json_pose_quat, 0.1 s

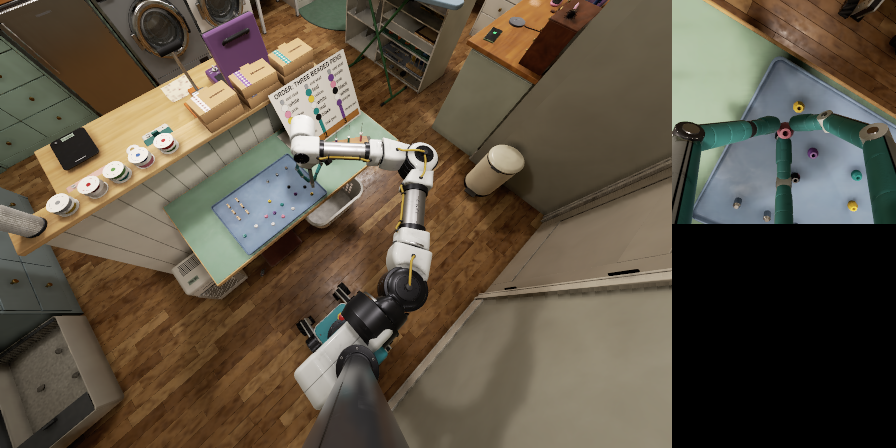R 594 -313 90, 0 0 -100, -2 100 0, 11, tips 0 -11 199, 11 6 199, -11 6 199. Base. Camera 130 -45 951, 27 -24 -93, -66 -75 0
{"arm": {"position": [0.594, -0.313, 0.090], "rotation": [0.001, -0.011, 1.000, 0.002], "gripper": 0.011, "thumb": [0.000, -0.011, 0.199], "index": [0.011, 0.006, 0.199], "middle": [-0.011, 0.006, 0.199]}, "base": [0.000, 0.000, 0.000]}

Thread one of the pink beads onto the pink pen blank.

{"arm": {"position": [0.601, -0.367, 0.121], "rotation": [0.000, -0.011, 1.000, 0.000], "gripper": 0.000, "thumb": [0.000, -0.005, 0.197], "index": [0.002, 0.002, 0.196], "middle": [-0.002, 0.002, 0.196]}}
